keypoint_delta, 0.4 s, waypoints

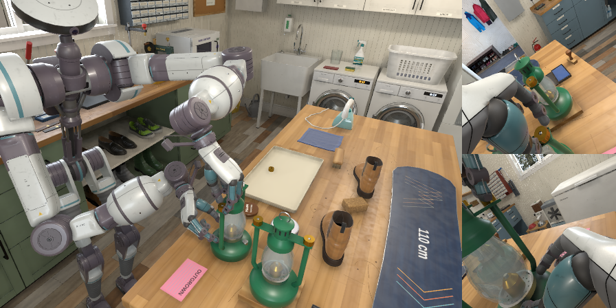R -14 719 733, 82 49 -30, -34 0 -94, 32, tips 28 22 153, 26 94 155, 9 54 91. L 0 544 665, 0 100 0, -88 0 48, 5, tips 7 -41 154, 37 -77 155, 9 -55 87. Base. Camera 772, 2 50 86, 100 -4 0

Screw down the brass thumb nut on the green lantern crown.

R503511498498506507495507498t493500500i496500500m500500500 L502501498504501499495501504t515497498i487504498m500500500 B500500500
